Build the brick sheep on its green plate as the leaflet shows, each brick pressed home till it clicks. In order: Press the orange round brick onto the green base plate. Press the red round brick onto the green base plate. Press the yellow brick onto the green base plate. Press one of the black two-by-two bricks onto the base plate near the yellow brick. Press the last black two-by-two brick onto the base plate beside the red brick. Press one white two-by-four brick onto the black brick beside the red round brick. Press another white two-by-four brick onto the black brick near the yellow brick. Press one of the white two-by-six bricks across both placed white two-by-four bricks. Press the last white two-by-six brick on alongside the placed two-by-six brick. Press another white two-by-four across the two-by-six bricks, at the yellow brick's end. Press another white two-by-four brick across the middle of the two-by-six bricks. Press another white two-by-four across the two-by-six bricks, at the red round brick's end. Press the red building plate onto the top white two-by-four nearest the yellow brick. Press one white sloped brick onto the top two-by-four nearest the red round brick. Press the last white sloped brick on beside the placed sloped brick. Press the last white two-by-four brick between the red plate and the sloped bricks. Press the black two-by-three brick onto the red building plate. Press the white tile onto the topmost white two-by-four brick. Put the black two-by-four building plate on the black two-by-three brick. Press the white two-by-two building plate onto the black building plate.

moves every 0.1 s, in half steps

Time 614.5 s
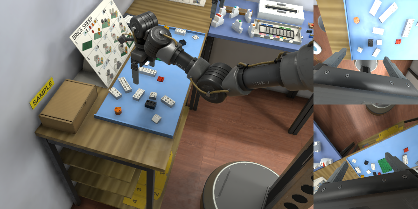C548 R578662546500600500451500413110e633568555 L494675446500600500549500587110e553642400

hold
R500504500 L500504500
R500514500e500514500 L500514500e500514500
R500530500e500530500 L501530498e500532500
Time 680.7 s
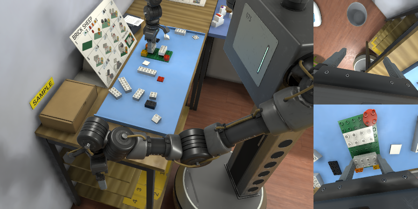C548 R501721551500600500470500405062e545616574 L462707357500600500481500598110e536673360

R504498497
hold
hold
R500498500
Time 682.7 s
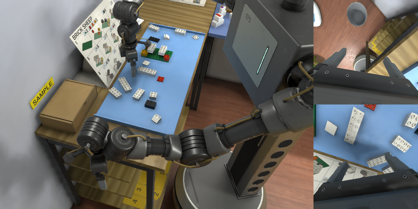C548 R476712497500600500532500405109e503615540 L462707356500600500481500598110e536674360

R465526424500474500500
R475540449500482500500
R488542474
R495532491
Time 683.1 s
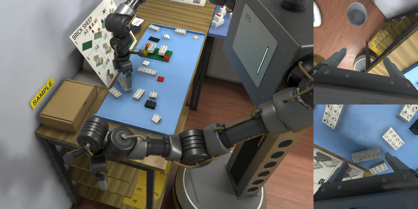C548 R469718483501600500546500411109e497619527 L462706356500600500481500598110e536674360

R500516500
hold
hold
hold
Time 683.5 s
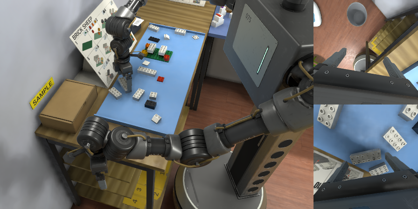C548 R469721483500600500546500411109e497621527 L462706356500600500481500598110e536674360

R500512500
R502526501
R502530501
R500524500
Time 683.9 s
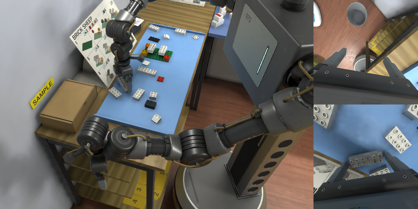C548 R469726483500600500546500411109e497623526 L462706357500600500481500598110e536674360

R501516498
hold
hold
R500500500
R500500500500500500460
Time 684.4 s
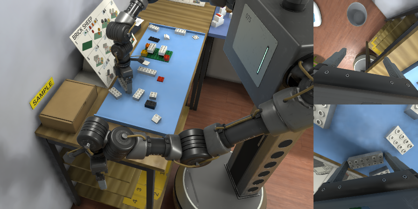C548 R469727483500600500546500411109e497625526 L462706356500600500481500598110e536674360

R500500500500500500460
R500500500500500500460
R500500500500500500460
R500500500500500500490
R500500500500500500490
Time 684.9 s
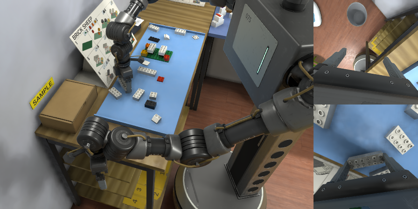C548 R469727483500600500546500411094e497625526 L462706356500600500481500598110e536674360

R502492501500500500490
R502478501500498500500e500480504
R508460515500494500500e507464523
R522444537500486500500
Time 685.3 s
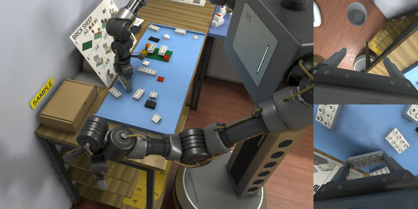C548 R470722485500600500549500413094e497621527 L462707356500600500481500598110e536673360

R541446563500476500500
R552458586500468500500
R561474601500464500500
R564480605500462500500
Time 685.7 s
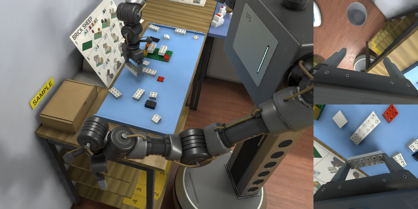C548 R480714502499600500566500425094e506615544 L462706357500600500481500598110e536673360

R564480603501462498500
R564480603501462498500
R564478603500462500500e592484581
R564478603500462500500e599486575
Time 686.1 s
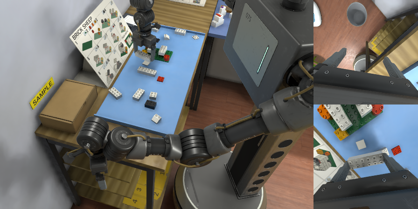C548 R493710522500600500584500445094e524611562 L462706356500600500481500598110e536673360

R563480602500462500500e603492568
R562480600501464498500e608498562
R558494589501468498500e599504548
R543516569500476500500
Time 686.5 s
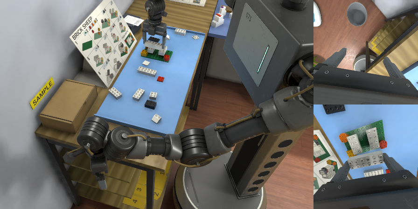C548 R504707539500600500593500464094e545611574 L462706357500600500481500598110e536673360

R526532543500486500500
R510534520
R502524505
R500512500502500501500
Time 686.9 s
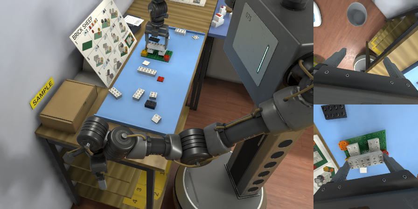C548 R507714545500600500595499470094e549612576 L462706357500600500481500598110e536673360

hold
hold
hold
R499502497
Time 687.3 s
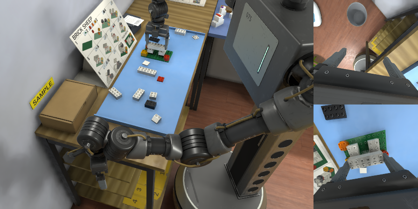C548 R507714545500600500595500470094e549612576 L462706357500600500481500598110e536673360

R499506497
R501508498
R502508501
hold
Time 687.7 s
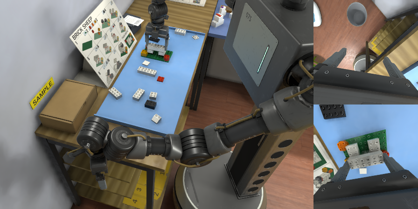C548 R507715545500600500595500470094e548613575 L462706356500600500481500598110e536673360

hold
hold
R500508500
R500516500
R502524501
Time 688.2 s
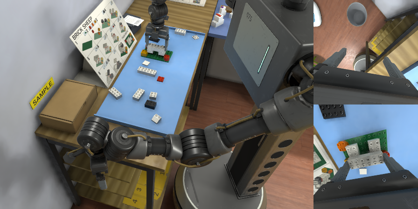C548 R507716545500600500595500470094e548613575 L462706356500600500481500598110e536673360

R502530501
R502530501
hold
hold
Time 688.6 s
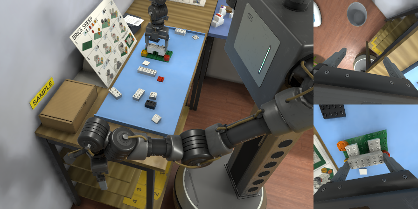C548 R507716544500600501595500470094e547613575 L463706356500600500481500598110e536673360

hold
hold
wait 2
R502518501
R501508503
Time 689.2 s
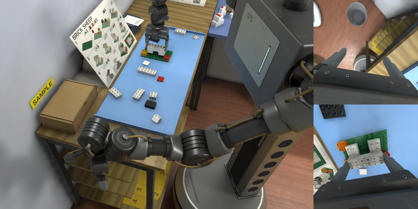C548 R507716544499600501595501470094e547613575 L462706356500600500481500598110e536673360

R502502501
R502498501498500499512
hold
R500498500
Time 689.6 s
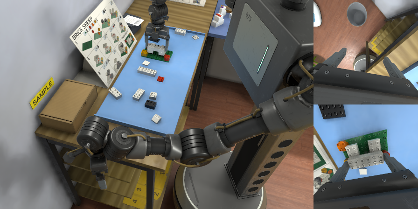C548 R507716545500600500595500470106e548613575 L462706357500600500481500598110e536673360

hold
R500496500
R500488500
R499474497
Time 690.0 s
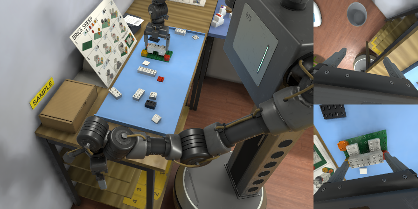C548 R507715545500600500595500470106e548613575 L462706357500600500481500598110e536673360

R496460489
R492454474
R484474449500502500500
R476498425
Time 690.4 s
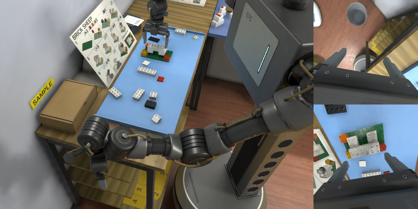C548 R506708540499600500595501470106e547611575 L462706357500600500481500598110e536673360

R470518409501504498500
R465524400
R466526398498504499500e401506438
R467526401
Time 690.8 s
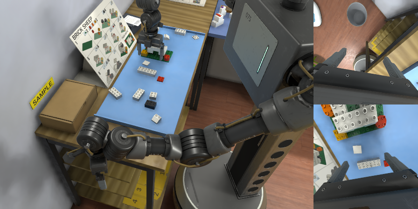C548 R499713519500600500594500467106e528613565 L462707356500600500481500598110e536673360

R475534422500504500500
R484542444
R491540472
R496528489
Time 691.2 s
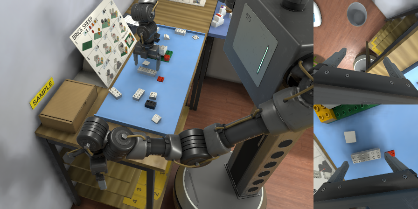C548 R495720509501600501594500466106e516616555 L462706356500600500481500598110e536673360

R500514500
hold
hold
hold
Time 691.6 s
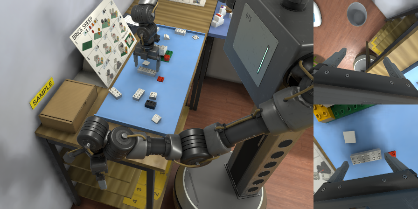C548 R495721509500600500594500466106e516617555 L462706356500600500481500598110e536673360

hold
R500500500
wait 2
R501514498
R501526498
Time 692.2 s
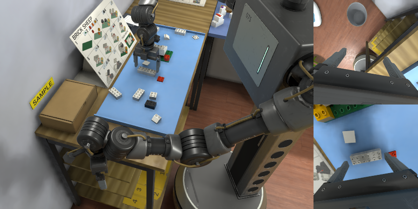C548 R495723509500600500594500466106e516618554 L462706356500600500481500598110e536673360

R501532498
R500524500
R500516500
hold
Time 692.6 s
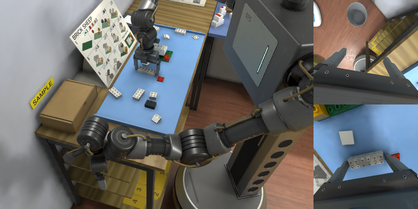C548 R495727509500600500594500466106e515621553 L462706357500600500481500598110e536673360

hold
hold
R500500500499500502460
R500500500500500500460
R502500501500500500460
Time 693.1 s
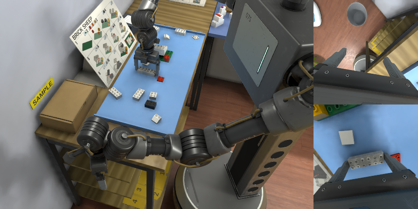C548 R495727509500600500594500466096e516621553 L462706357500600500481500598110e536673360

R500500500500500500460
R500500500500500500490
R500500500500500500490
R502492501500500500490
R502478501
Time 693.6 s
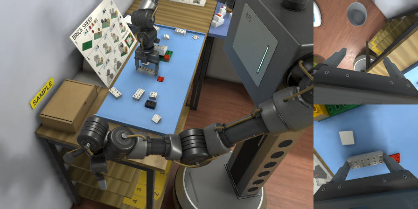C548 R495727509500600500594500466094e516621554 L462706356500600500481500598110e536673360

R506458516
R513440539500498500500
R523434568e563454558
R530440591500498500500e587462569
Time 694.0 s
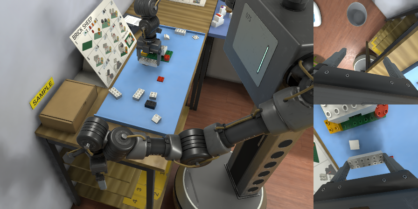C548 R498715518500600500594500467094e523615561 L462706356500600500481500598110e536673360

R534450606500496500500e602476570
R537458610e607488563
R536460607500496500500
R534464606
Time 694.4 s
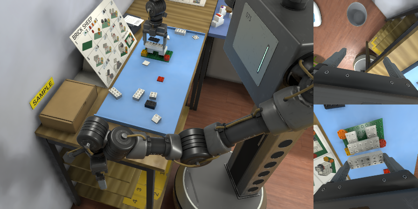C548 R505706539500600499595500469094e544611574 L462706357500600500481500598110e536673360

R531482594
R525506574503498499500
R516524547
R506530520
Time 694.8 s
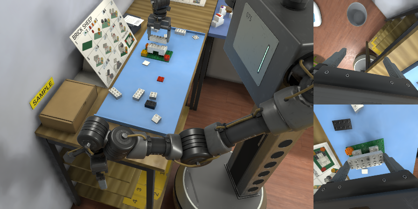C548 R510708553500600500595500470094e557612578 L462706357500600500481500598110e536673360

R500522504
R500512500
hold
hold
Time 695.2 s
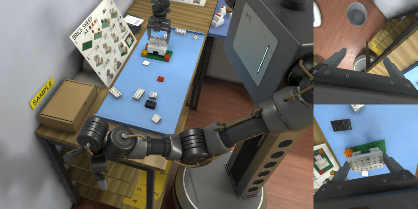C548 R510710553500600500595500470094e557612578 L462706356500600500481500598110e536673360

hold
hold
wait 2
R499498497
hold
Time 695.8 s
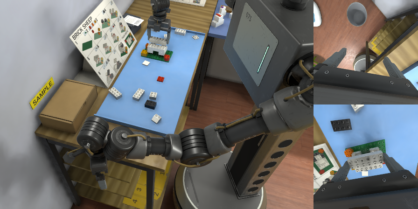C548 R510710553500600500595500470094e557612578 L462706357500600500481500598110e536673360

hold
hold
R501502498
R501506498
R501512498
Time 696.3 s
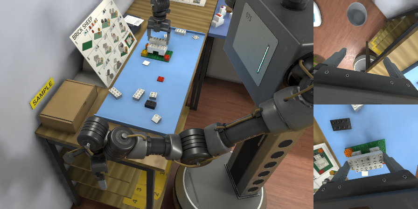C548 R510711552500600500595500470094e556612578 L462706357500600500481500598110e536673360

R499516497
R500518496
R500518496
R499514497
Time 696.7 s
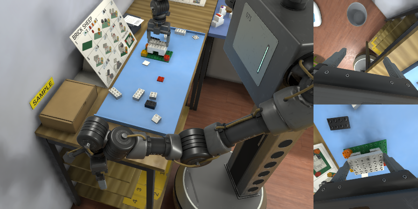C548 R509714552500600500595500470094e554613577 L462706357500600500481500598110e536673360

R501510498
hold
hold
R503500499
R504498500
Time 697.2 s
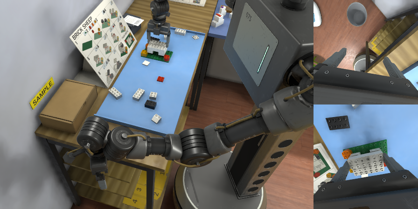C548 R510715552500600500595500470094e554613577 L462706357500600500481500598110e536673360

R504500500
R503502499
R503504499
R503504499
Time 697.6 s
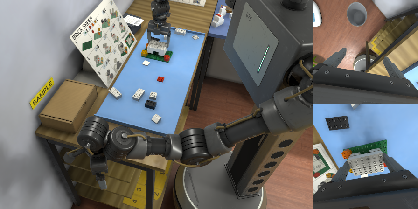C548 R510715552500600500595500470094e554613577 L462706356500600500481500598110e536673360

R500510500
R498514499
R496524498
R498530499
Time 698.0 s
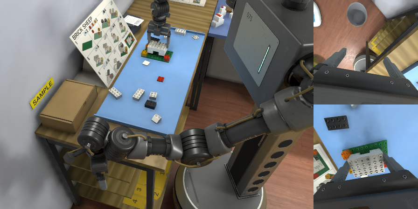C548 R510716552500600500595500470094e553613577 L462706356500600500481500598110e536673360

R497530501
hold
hold
hold
hold
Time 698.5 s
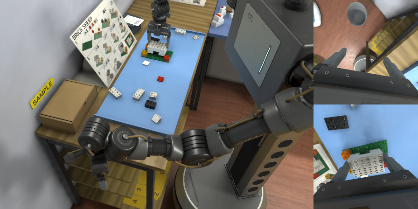C548 R510716552500600500595500470094e553613577 L463706356500600500481500598110e536673360

hold
hold
R497518501
R497508501
R497502501
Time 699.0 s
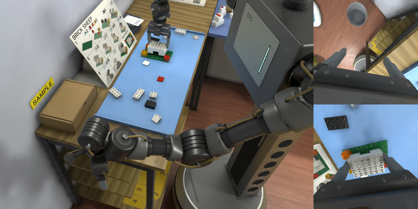C548 R510716552500600500595500470094e553613577 L462706356500600500481500598110e536673360

R496498498498500499512
hold
R498498499
hold
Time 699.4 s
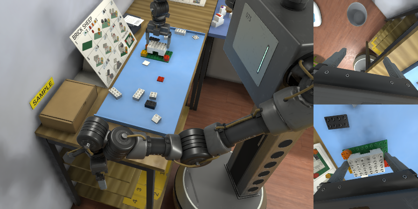C548 R509716551500600500595500470106e553613577 L462706356500600500481500598110e536673360

R502496501
R502486501
R500474500
R498456508
